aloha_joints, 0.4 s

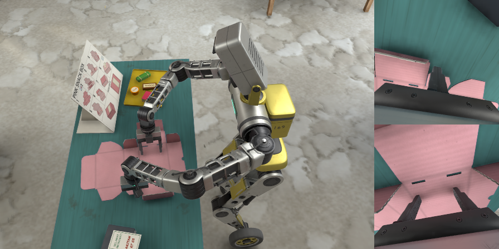R joints 71 25 -85 83 85 -70 141, 478 -34 17, -2 31 -95, -100 -6 0, 80. L joints 92 27 -113 69 -84 74 -46, 546 205 37, 0 9 -100, 100 7 1, 0. Torso joints 379. Base. Camera 386 942 1422, -5 -62 -78, -100 10 -1
[1.607, 0.479, -1.964, 1.199, -1.471, 1.292, -0.794, 0.00, 1.247, 0.436, -1.488, 1.441, 1.484, -1.227, 2.469, 0.73, 0.379, 0.000, 0.000, 0.000]

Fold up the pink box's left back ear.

[1.623, 0.446, -1.941, 1.190, -1.443, 1.318, -0.786, 0.00, 1.227, 0.427, -1.499, 1.423, 1.472, -1.204, 2.455, 0.73, 0.378, 0.000, 0.000, 0.000]
